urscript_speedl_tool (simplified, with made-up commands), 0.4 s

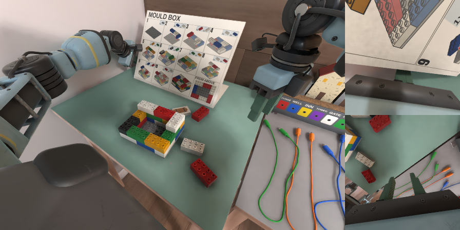R 216 242 267, -1 100 -1, 87 2 50, 41. L -178 332 758, 33 72 62, -28 70 -66, 0. Base. Head 38 43. Camera 371, 0 69 73, 100 0 0

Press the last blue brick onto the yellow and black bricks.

right: speedl(in_tool([0.000, 0.000, 0.000, 0.00, 0.00, 0.00]), a=5)
right: rq_move(161)
left: speedl(in_tool([-0.016, 0.068, -0.065, 0.00, 0.00, 0.00]), a=5)
left: rq_move(253)
set_base([0.000, 0.000, 0.000])
set_head([0.00, 0.00])
